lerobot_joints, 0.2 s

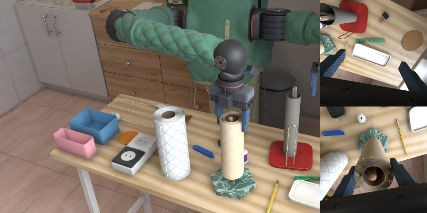R joints 111 0 -97 66 -69 92 -100, 826 243 231, 0 -1 -100, 24 97 0, 66. L joints 101 67 -73 99 99 -116 35, 710 504 291, 0 0 -100, 0 100 0, 110. Torso joints 460. Camera 1717 477 888, -75 -38 -53, -38 92 -12
{"right_j1.pos": 110.7, "right_j2.pos": -0.3, "right_j3.pos": -96.8, "right_j4.pos": 66.2, "right_j5.pos": -68.9, "right_j6.pos": 92.0, "right_j7.pos": -100.1, "right_grip.pos": 60, "left_j1.pos": 100.7, "left_j2.pos": 66.6, "left_j3.pos": -72.8, "left_j4.pos": 99.0, "left_j5.pos": 98.7, "left_j6.pos": -115.6, "left_j7.pos": 35.0, "left_grip.pos": 100, "t1.pos": 459.9}

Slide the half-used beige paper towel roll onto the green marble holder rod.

{"right_j1.pos": 109.3, "right_j2.pos": 0.1, "right_j3.pos": -97.4, "right_j4.pos": 67.6, "right_j5.pos": -69.9, "right_j6.pos": 90.6, "right_j7.pos": -99.5, "right_grip.pos": 58, "left_j1.pos": 100.7, "left_j2.pos": 66.7, "left_j3.pos": -72.8, "left_j4.pos": 99.1, "left_j5.pos": 98.7, "left_j6.pos": -115.6, "left_j7.pos": 35.0, "left_grip.pos": 100, "t1.pos": 460.0}
